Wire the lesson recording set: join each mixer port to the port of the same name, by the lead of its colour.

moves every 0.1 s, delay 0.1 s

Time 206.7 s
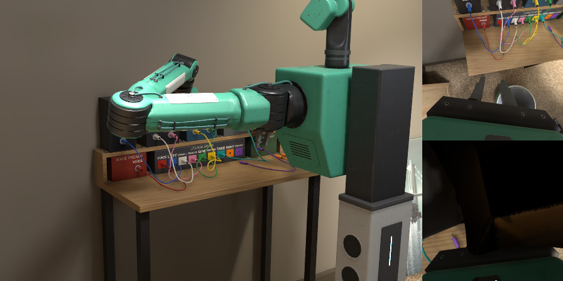C513 R555644855483594529585499552032e649578804 L472592700488588545597500525034e450564589

R507461472504494504500
R506463464507492506500e532486496
R505469459509490508500e534490494
R504471457510488509500e535494492
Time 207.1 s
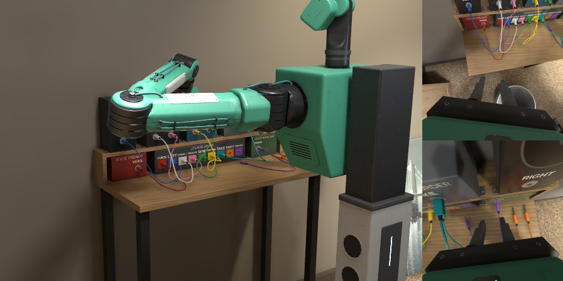C513 R557628842473590535580501560032e662572803 L472592700488588546597500525034e450564589

R503472458510488509500e531495492
R497482463510488509500
R490496473509489508500
R482515494
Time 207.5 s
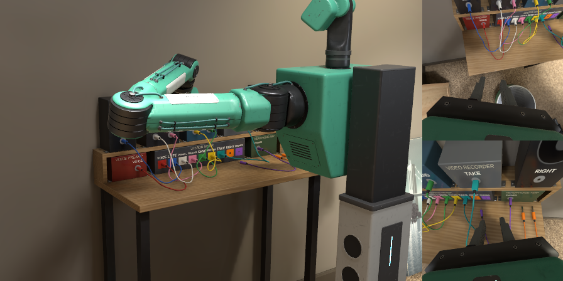C513 R557619825454579542568500574032e675571800 L472592700488588546597500525034e450564589

R477532513501498501500
R474539521
R475538521e470515506
R480532518
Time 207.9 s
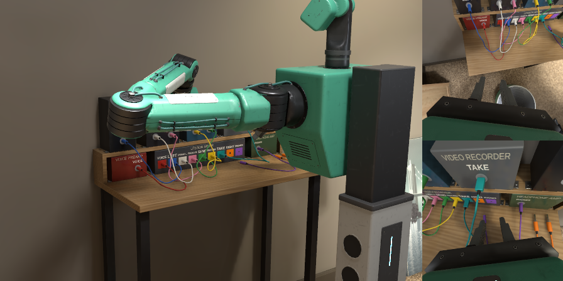C513 R546633831451577542565500576032e667577801 L472592700488588545597500525034e450564589

R485525514
R492514507
R498505502
hold
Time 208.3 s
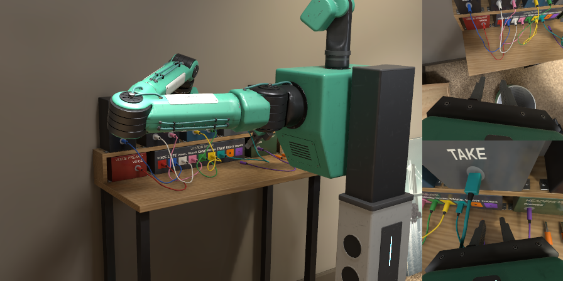C513 R541642836451577542565500576032e659582803 L472592700488588546597500525034e450564589

hold
R501499500
hold
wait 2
R501511499500502500493
